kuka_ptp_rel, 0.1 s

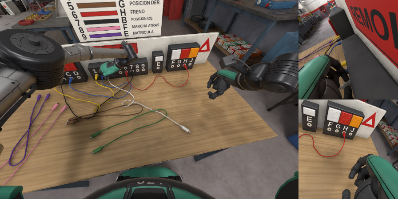R joints 122 89 -118 140 -124 62 -102, 422 -242 125, 6 24 -97, 97 -25 0, 13, tips 17 27 107, 17 66 108, 7 44 74, -10 40 66, -21 39 59. L joints 99 9 -124 52 -105 99 -32, 620 240 35, 17 26 -95, 22 -95 -22, 2, tips 15 -35 106, 18 -60 109, 6 -45 62, -10 -43 55, -22 -42 51. Torso joints 256. Base. Head 0 46. Camera 127 0 452, 61 0 -79, 0 -100 0

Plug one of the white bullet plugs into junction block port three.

R: PTP_REL {A1 -0.03, A2 -4.05, A3 -1.50, A4 -0.66, A5 1.57, A6 -3.94, A7 -3.73}
R: GRIP(12.5)
L: PTP_REL {A1 0.87, A2 0.83, A3 0.17, A4 2.06, A5 0.20, A6 0.66, A7 0.72}
L: GRIP(6.8)
L: SET_thumb({thumb_x 0.0, thumb_y 2.3, thumb_z -0.2})
L: SET_index({index_x 0.0, index_y -1.7, index_z -0.2})
SET_torso({t1 1.7})
